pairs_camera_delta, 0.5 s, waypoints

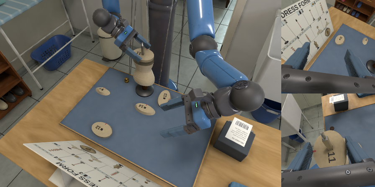R 10 -182 858, 77 60 19, -47 75 -46, 77. L 74 78 580, -81 32 49, 7 -78 62, 82. Base. Camera 821, -5 -62 -78

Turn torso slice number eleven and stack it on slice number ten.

R: position x=+0 y=+13 z=+17 rotation rx=-0.1 ry=+0.0 rz=+0.1 grip=+16 | L: position x=+0 y=+0 z=+0 | base forward=+0 left=+0 turn_left=+0.0
